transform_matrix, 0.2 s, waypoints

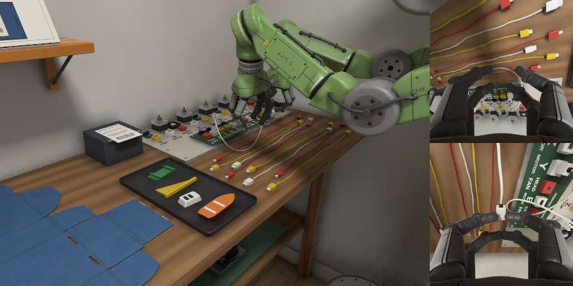R 512 -112 70, 10 -18 -98, 98 17 7, 9, tips 18 -12 131, 18 13 130, -18 5 132, -18 -6 131. L 437 146 117, 11 -25 -96, 34 92 -20, 38, tips 19 31 146, 18 -23 146, -18 -21 147, -18 18 147. Base. Camera -28 831 416, 60 -69 -41, -75 -66 1
right matrix: -0.157 0.983 0.099 0.512 0.969 0.172 -0.177 -0.112 -0.191 0.068 -0.979 0.070; gripper: 0.009; thumb: 0.018 -0.012 0.131; index: 0.018 0.013 0.130; middle: -0.018 0.005 0.132; ring: -0.018 -0.006 0.131
left matrix: -0.932 0.344 0.112 0.437 0.309 0.918 -0.247 0.146 -0.188 -0.196 -0.962 0.117; gripper: 0.038; thumb: 0.019 0.031 0.146; index: 0.018 -0.023 0.146; middle: -0.018 -0.021 0.147; ring: -0.018 0.018 0.147
base: 0.000 0.000 0.000

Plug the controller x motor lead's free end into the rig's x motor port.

right matrix: -0.160 0.975 0.155 0.516 0.987 0.156 0.036 -0.096 0.011 0.158 -0.987 0.106; gripper: 0.000; thumb: 0.018 -0.005 0.127; index: 0.018 0.003 0.125; middle: -0.018 -0.007 0.125; ring: -0.018 0.005 0.124
left matrix: -0.928 0.354 0.115 0.459 0.300 0.895 -0.330 0.124 -0.220 -0.272 -0.937 0.138; index: 0.018 -0.023 0.147; ring: -0.018 0.017 0.147
